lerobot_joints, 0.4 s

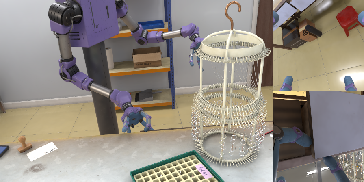R joints -20 -8 95 -68 -40 54, 514 -355 719, 74 -55 -39, 62 33 71, 40, tips 0 -31 163, 137 0 165, -1 28 161, -138 0 165. L joints 10 33 92 91 -77 62, 668 326 898, 54 -55 -64, -72 -70 -1, 195, tips 0 110 179, 110 0 179, 0 -110 179, -110 0 179. Camera 1049 -1260 1458, -47 78 -42, 88 47 -11
{"right_j1.pos": -20.4, "right_j2.pos": -7.8, "right_j3.pos": 95.2, "right_j4.pos": -68.4, "right_j5.pos": -40.4, "right_j6.pos": 54.2, "right_grip.pos": 20, "right_thumb_x.pos": 0.0, "right_thumb_y.pos": -30.8, "right_thumb_z.pos": 162.7, "right_index_x.pos": 137.0, "right_index_y.pos": -0.2, "right_index_z.pos": 165.0, "right_middle_x.pos": -1.3, "right_middle_y.pos": 28.4, "right_middle_z.pos": 161.4, "right_ring_x.pos": -137.9, "right_ring_y.pos": 0.0, "right_ring_z.pos": 164.6, "left_j1.pos": 10.2, "left_j2.pos": 33.0, "left_j3.pos": 91.7, "left_j4.pos": 91.3, "left_j5.pos": -77.4, "left_j6.pos": 62.1, "left_grip.pos": 100, "left_thumb_x.pos": 0.0, "left_thumb_y.pos": 109.8, "left_thumb_z.pos": 178.8, "left_index_x.pos": 109.9, "left_index_y.pos": 0.0, "left_index_z.pos": 178.8, "left_middle_x.pos": 0.1, "left_middle_y.pos": -109.9, "left_middle_z.pos": 178.8, "left_ring_x.pos": -109.9, "left_ring_y.pos": 0.0, "left_ring_z.pos": 178.8}

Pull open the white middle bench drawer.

{"right_j1.pos": -23.0, "right_j2.pos": -7.7, "right_j3.pos": 99.4, "right_j4.pos": -56.7, "right_j5.pos": -36.7, "right_j6.pos": 42.4, "right_grip.pos": 13, "right_thumb_x.pos": 0.0, "right_thumb_y.pos": -27.9, "right_thumb_z.pos": 160.7, "right_index_x.pos": 136.9, "right_index_y.pos": -0.2, "right_index_z.pos": 165.1, "right_middle_x.pos": 2.7, "right_middle_y.pos": 26.3, "right_middle_z.pos": 161.2, "right_ring_x.pos": -141.2, "right_ring_y.pos": 0.0, "right_ring_z.pos": 161.7, "left_j1.pos": 10.2, "left_j2.pos": 33.0, "left_j3.pos": 91.7, "left_j4.pos": 91.3, "left_j5.pos": -77.4, "left_j6.pos": 62.1, "left_grip.pos": 100, "left_thumb_x.pos": 0.0, "left_thumb_y.pos": 109.8, "left_thumb_z.pos": 178.8, "left_index_x.pos": 109.9, "left_index_y.pos": 0.0, "left_index_z.pos": 178.8, "left_middle_x.pos": 0.1, "left_middle_y.pos": -109.9, "left_middle_z.pos": 178.8, "left_ring_x.pos": -109.9, "left_ring_y.pos": 0.0, "left_ring_z.pos": 178.8}
